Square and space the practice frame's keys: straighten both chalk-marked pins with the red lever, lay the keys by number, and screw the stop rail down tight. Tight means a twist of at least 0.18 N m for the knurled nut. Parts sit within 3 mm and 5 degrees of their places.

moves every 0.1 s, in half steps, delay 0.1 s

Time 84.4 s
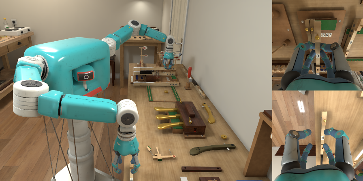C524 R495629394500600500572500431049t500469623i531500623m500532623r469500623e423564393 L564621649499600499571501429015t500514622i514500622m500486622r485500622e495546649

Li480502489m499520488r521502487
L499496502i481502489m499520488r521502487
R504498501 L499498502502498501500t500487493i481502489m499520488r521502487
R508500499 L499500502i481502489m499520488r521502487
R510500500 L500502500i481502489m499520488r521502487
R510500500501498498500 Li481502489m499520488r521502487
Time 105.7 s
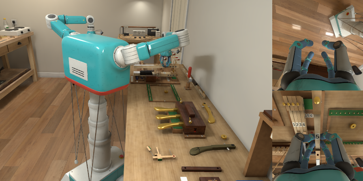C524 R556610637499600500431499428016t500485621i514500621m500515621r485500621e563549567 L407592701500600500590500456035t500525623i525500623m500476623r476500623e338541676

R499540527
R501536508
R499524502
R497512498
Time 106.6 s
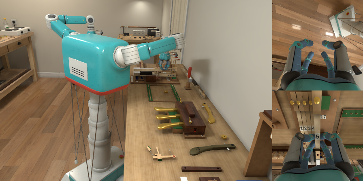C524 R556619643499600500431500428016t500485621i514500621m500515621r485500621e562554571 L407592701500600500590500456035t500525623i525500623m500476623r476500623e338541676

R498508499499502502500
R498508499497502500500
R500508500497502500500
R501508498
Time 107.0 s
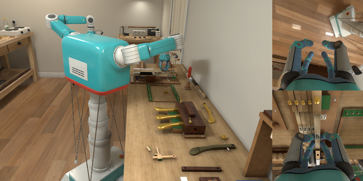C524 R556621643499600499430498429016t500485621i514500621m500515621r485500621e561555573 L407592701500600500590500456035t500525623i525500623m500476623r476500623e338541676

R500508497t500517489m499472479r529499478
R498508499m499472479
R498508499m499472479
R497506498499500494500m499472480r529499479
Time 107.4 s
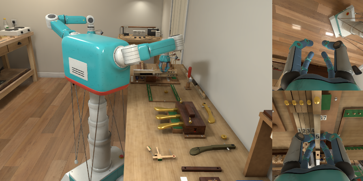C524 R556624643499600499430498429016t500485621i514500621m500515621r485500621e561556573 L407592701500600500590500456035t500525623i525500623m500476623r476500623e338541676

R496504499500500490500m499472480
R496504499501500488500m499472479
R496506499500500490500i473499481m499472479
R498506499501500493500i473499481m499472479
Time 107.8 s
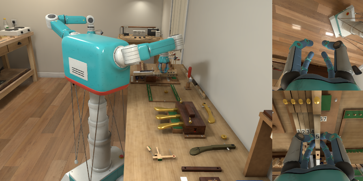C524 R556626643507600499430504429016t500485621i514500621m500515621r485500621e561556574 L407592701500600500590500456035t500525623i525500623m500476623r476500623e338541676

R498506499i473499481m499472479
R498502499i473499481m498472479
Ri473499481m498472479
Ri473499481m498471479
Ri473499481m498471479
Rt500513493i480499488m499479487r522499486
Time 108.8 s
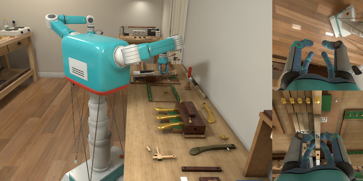C524 R555627643508600499430505429020t500483621i516500622m500517622r484500621e561556574 L407592701500600500590500456035t500525623i525500623m500476623r476500623e338541676

Rt500497500i503500500m500503500r495500501
R498496499r495500501
R498480499m500502500
R500460497t500501500r495500502
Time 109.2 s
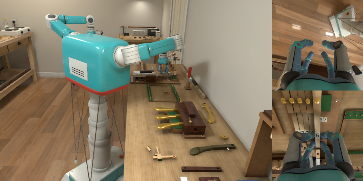C524 R555626643508600499430505429026t500480621i519500622m500520622r481500621e561556574 L407592701500600500590500456035t500525623i525500623m500476623r476500623e338541676

R499438492501504498500t500499500i503500500m500503500r496500501
R499428476501510498500t500497501i504500501m500503501r497500501
R498436438504524501500t500496501i504500501m500503501
R501452402509538502500t500497501i503500501r498500501
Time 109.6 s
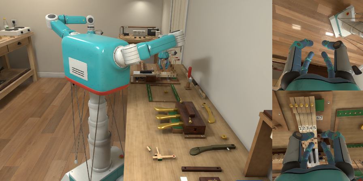C524 R555613636508600500424506436031t500478622i522500622m500523623r477500622e563547566 L407593701500600500590500456035t500525623i525500623m500476623r476500623e338541676

R510476381513548500500t500498501m500502501
R518496374514556498500
R532506375514560498500m500501500
R547506382514564496500e504490368
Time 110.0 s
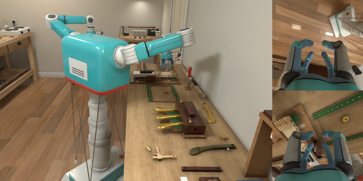C524 R559610613510599507406512467034t500476623i524500623m500524624r476500623e569543544 L407592701500600500590500456035t500525623i525500623m500476623r476500623e338541676

R567504392513566493500e493494380
R583504408513568493500e487502393
R598506424512566491500e486506420
R611508440510564487500
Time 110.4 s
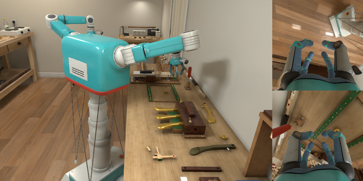C524 R575612591520597510403517519035t500476623i524500623m500524623r476500623e568542517 L407592701500600500590500456035t500525623i525500623m500476623r476500623e338541676

R619508456508560486500
R619514469506554487500
R606530485504544488500
R585546493502534491500
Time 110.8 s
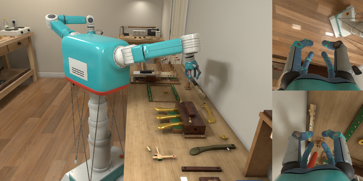C524 R604617582533594504425524562035t500476623i524500623m500524623r476500623e568546512 L407592701500600500590500456035t500525623i525500623m500476623r476500623e338541676

R554552497502522494500
R527550498501510496500
R510540497500504497500
R500526500e503504510
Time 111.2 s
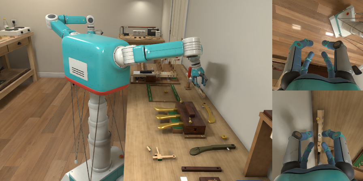C524 R612627581536593501433525570035t500476623i524500623m500524623r476500623e570551516 L407592701500600500590500456035t500525623i525500623m500476623r476500623e338541676

R500512500
hold
hold
Rt500499500i501500500m500501500r499500500
R498500499t500496500i505500500m500504500r496500500
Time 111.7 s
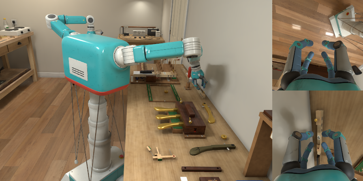C524 R612630581536593501433525570035t500476623i524500623m500524623r476500623e571551518 L407592701500600500590500456035t500525623i525500623m500476623r476500623e338541676

R501504498
R504506501
R504508501
R503508500
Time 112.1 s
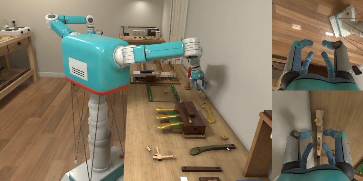C524 R613631581536593501433525570042t500472623i528500623m500528623r472500623e571552518 L407592701500600500590500456035t500525623i525500623m500476623r476500623e338541676

R506506499
R506506499
R503508500
R501508498
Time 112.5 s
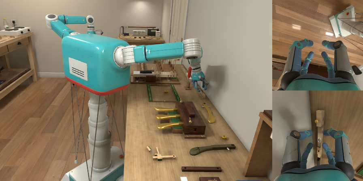C524 R614634582536593501433525570043t500472623i529500623m500528623r472500623e571553519 L407592701500600500590500456035t500525623i525500623m500476623r476500623e338541676

R501508498502500501500
R501508498
R501508498
R500508500
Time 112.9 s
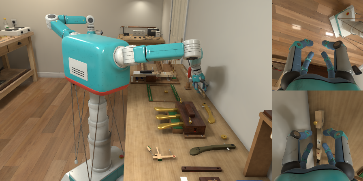C524 R614636581536593501433525570043t500472623i529500623m500528623r472500623e572555520 L407592701500600500590500456035t500525623i525500623m500476623r476500623e338541676

R500508500
R498510499
R498510499
R498508499
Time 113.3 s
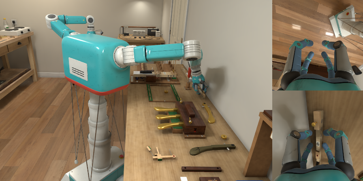C524 R614638581535593501433525570043t500472623i529500623m500528623r472500623e572556520 L407592701500600500590500456035t500525623i525500623m500476623r476500623e338541676

R500508500
R500508500
hold
hold
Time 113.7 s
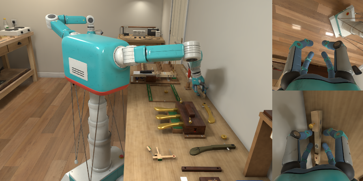C524 R614641582536593501433525570042t500472623i529500623m500528623r472500623e572557521 L407592701500600500590500456035t500525623i525500623m500476623r476500623e338541676

R498498499
hold
Rt500503500i497500500m500497500r503500500
Rt500512500i489500500m500488500r512500500
R500500497i489500500r512500500
Ri488500500m500489500r511500500
Rt500505500i495500500m500494500
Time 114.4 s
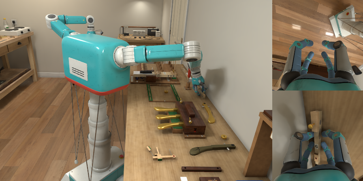C524 R614641581536593501433525570025t500481623i521500623m500520624r480500624e572557521 L407592701500600500590500456035t500525623i525500623m500476623r476500623e338541676

Rt500501500m500498499r502500499
Rt500508496i490500495m500488494r512500494
Rt500514492i480500488m500478487r521500487
R500496500t500514492i480500488r521500488
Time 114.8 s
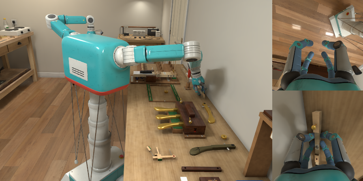C524 R615641581536593501433525570017t500485623i516500623m500516623r485500623e572557521 L407592701500600500590500456035t500525623i525500623m500476623r476500623e338541676

R499482502t500511494i482500490m500481489r518500490
R499464502i483500490r517500491
R498448499
R498438499
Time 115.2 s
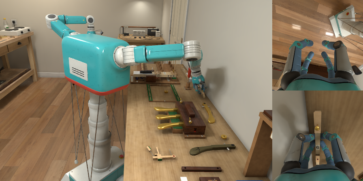C524 R615636582536593501433525570015t500486622i515500622m500515623r486500622e571554519 L407592701500600500590500456035t500525623i525500623m500476623r476500623e338541676

R500436500
R501434498
R500434500
R498436499e492472494
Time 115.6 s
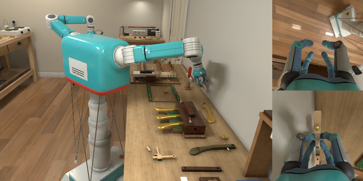C524 R615624582536593501433525570015t500486622i515500622m500515623r486500622e570550517 L407592701500600500590500456035t500525623i525500623m500476623r476500623e338541676

R500436500
R500434500500498500500
R499436504
R497436510499496502500
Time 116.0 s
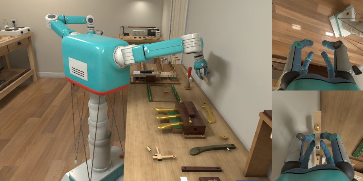C524 R614609582535594501432525569015t500486622i515500622m500515623r486500622e568544515 L407592701500600500590500456035t500525623i525500623m500476623r476500623e338541676

R497438520500488503500
R495442529500484503500
R488448541499478504500
R485454554499470507500
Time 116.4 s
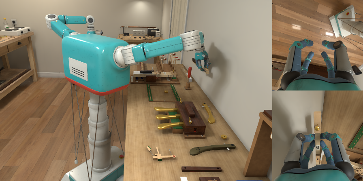C524 R613596587533594504425523562015t500486622i515500622m500515623r486500622e568541519 L407592701500600500590500456035t500525623i525500623m500476623r476500623e338541676

R478464569498460509500
R468474582497450510500
R454482594493440512500
R442490599492432514500t500510495r516501492e499498586
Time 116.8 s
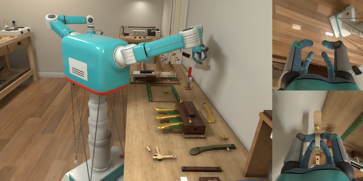C524 R607589604523597512407518533015t500486622i515500622m500515623r486500622e569541532 L407592701500600500590500456035t500525623i525500623m500476623r476500623e338541676

R429496599490428513500
R420498592489428511500
R410508582487428510500
R402520573487430507500
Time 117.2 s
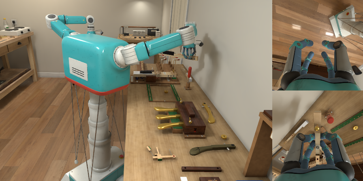C524 R593589623509599512402510485015t500486622i515500622m500515623r486500622e568541547 L407592701500600500590500456035t500525623i525500623m500476623r476500623e338541676

R402540560488436506500i484501491
R409558548489442504500i484501491
R428574533492456501500i484501491r516501492
R450582519494472501500
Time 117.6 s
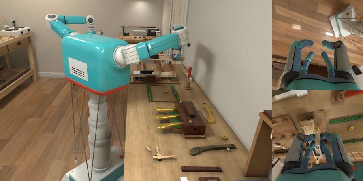C524 R570600638500600503423502436015t500486622i515500622m500515623r486500622e564548565 L407592701500600500590500456035t500525623i525500623m500476623r476500623e338541676

R471576508497486500500
R486560502499494502500
R494542501
R497528500
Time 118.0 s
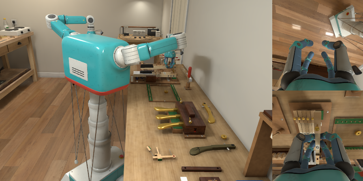C524 R565615640500600500430500428015t500486622i515500622m500515623r486500622e564553568 L407592701500600500590500456035t500525623i525500623m500476623r476500623e338541676

R500514497500500500500
R500502497
hold
Rt500509495i484501491r515501492
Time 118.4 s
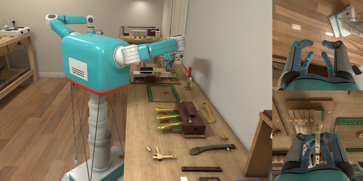C524 R564620640499600500430499428015t500486622i515500622m500515623r486500622e564556568 L407592701500600500590500456035t500525623i525500623m500476623r476500623e338541676

hold
R498500499503500500500
R498504499506500502500
R500506497508498503500
R500508497508498503500
R498508499506500502500
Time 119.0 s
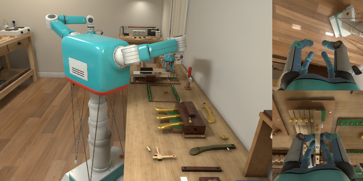C524 R564621640498600503431501428015t500486622i515500622m500515623r486500622e565557566 L407592701500600500590500456035t500525623i525500623m500476623r476500623e338541676

R498506499504500501500
R498508499
R500508497
R498508499500500497500
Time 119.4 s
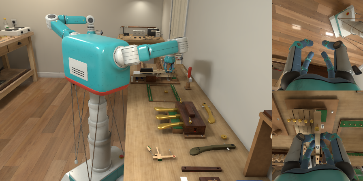C524 R564623640497600507431503428015t500486622i515500622m500515623r486500622e566558565 L407592701500600500590500456035t500525623i525500623m500476623r476500623e338541676

R496508499501500493500
R496506499500500490500
R496506499500500490500
R497508498501500493500
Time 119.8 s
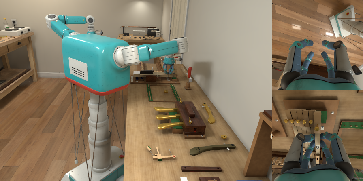C524 R564626640502600507431506428015t500486622i515500622m500515623r486500622e566558565 L407592701500600500590500456035t500525623i525500623m500476623r476500623e338541676

R498506499501500496500i484501491m501481488r516501491e499496502
R498502499e499496502
R498498499e499496502
hold
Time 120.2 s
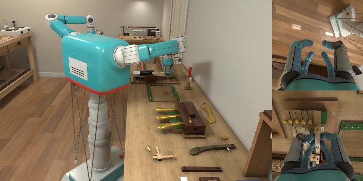C524 R564628640506600507431509428015t500486622i515500622m500515623r486500622e565558566 L407592701500600500590500456035t500525623i525500623m500476623r476500623e338541676

Ri483501490r516501491
Rt500508496i485501492m501483490r514501493 L500496500t500502500i502500500m500498500r498500500
R498498499t500503498i494500497m500493496r506500497 L509496507498488499500t500507500i507500500m500493500r493500500
Rt500499500i501500500m500501500r499500500 L524496519497474498500
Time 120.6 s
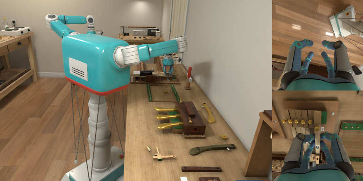C524 R564628640506600507431509428015t500486622i515500622m500515623r486500622e565557566 L407592701500600500590500456036t500525624i525500623m500475623r475500623e338541676

R500500500t500498500i502500500m500502500r498500500 L542496531495458496500
Rt500497500i503500500m500503500r497500500 L555496541494442495500
Rt500496500i504500500m500503500r497500500 L569494552492428494500
R498496499t500493500i507500500m500507500r492500500 L578492559493416492500
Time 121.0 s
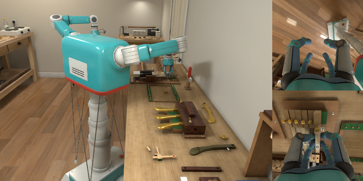C524 R564628640506600507431509428021t500483622i518500622m500518623r483500623e565558566 L416592707503600497599497486049t500531624i531500623m500469623r469500623e346543684

R498482499t500494501 L584492564495410491500
R500464497i504500501 L586492565496408489500e570504540
R501444493500498500500 L584494564497408488500
R504430485500496500500 L586492563501408486500
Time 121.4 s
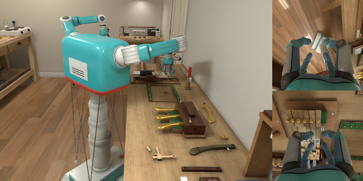C524 R564624640506600507431509428033t500477623i524500623m500524623r477500623e565556565 L434591721511599496586492550049t500532624i531500623m500469623r469500623e362545695

R513426457497490500500t500499500 L584492561503410487500
R524428425497482500500 L581492559503412490500
R534442399499474502500 L572492551505424491500
R538460384498470503500 L561492543506436492500
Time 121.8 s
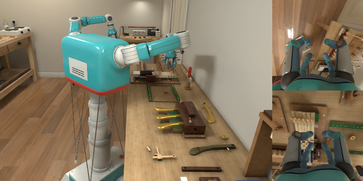C524 R567609631505600507438509422035t500476623i525500623m500524623r476500623e568548555 L454590736519598508534486593049t500532624i531500623m500469623r469500623e378546700

R537470379496470502500 L544496532505452494500
R538474377496470502500 L530496521504466495500
R540472379496470502500 L515496510502482497500
R540472379496470502500 L503496502501494498500
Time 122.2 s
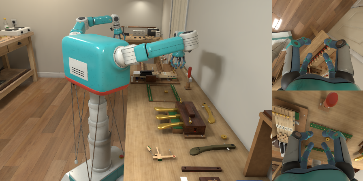C524 R576602604503600506457506410035t500475623i525500623m500524623r476500623e570545529 L464590744518597518496482598049t500532624i531500623m500469623r469500623e390546702

R538474377496470502500
R539472380496468502500
R540472381496470502500
R538474384496470499500
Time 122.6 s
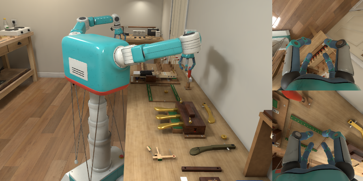C524 R585597578501600504479504402035t500475623i525500623m500524623r476500623e565543506 L465590744518597519493482598049t500532624i531500623m500469623r469500623e391546702

R533476396496472499500
R528480413497478500500
R521484435497484500500
R515488456497488500500
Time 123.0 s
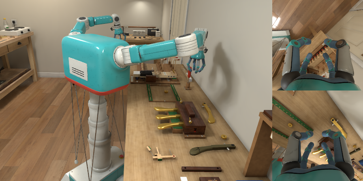C524 R592592555500600501499501400035t500475623i525500623m500524623r476500623e557543491 L465590744518597519493482598049t500532624i531500623m500469623r469500623e391546702

R507492475
R502496491500498500500
hold
hold
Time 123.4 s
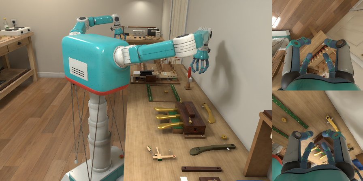C524 R594591548500600500504500400035t500475623i525500623m500524623r476500623e555543488 L465590744518597519493482598049t500532624i531500623m500469623r469500623e391546702

hold
B495500493
B486500477
R496496492 L498494493 B477501459
B470500446
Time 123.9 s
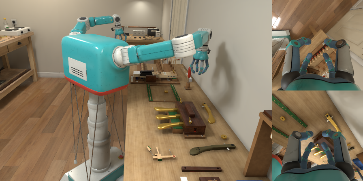C524 R592591543500600500502500400035t500475623i525500623m500524623r476500623e550543483 L468590742518597518496482598049t500532624i531500623m500469623r469500623e392546701

R497496495 L501494496 B466499438
B466498433
B470497434
B478495443
